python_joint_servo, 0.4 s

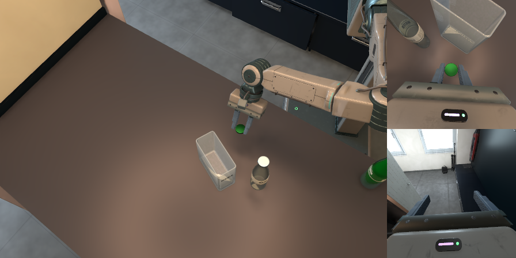R joints 49 110 121 79 -81 -134, 402 -553 1558, 81 -41 -41, -43 -90 4, 110. L joints -10 109 114 -105 79 102, 466 601 1183, 13 46 -88, 95 -31 -2, 33. Torso joints 835. Camera 418 1123 2237, 17 -42 -89, -97 -21 -8
right.servo_j([0.853, 1.921, 2.111, 1.382, -1.421, -2.337])
right.gripper.move(0.110)
left.servo_j([-0.167, 1.905, 1.989, -1.829, 1.383, 1.783])
left.gripper.move(0.033)
torso.move(0.835)

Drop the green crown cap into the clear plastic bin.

right.servo_j([0.849, 1.925, 2.110, 1.383, -1.417, -2.335])
left.servo_j([-0.076, 1.962, 1.722, -1.642, 1.305, 1.177])
left.gripper.move(0.000)
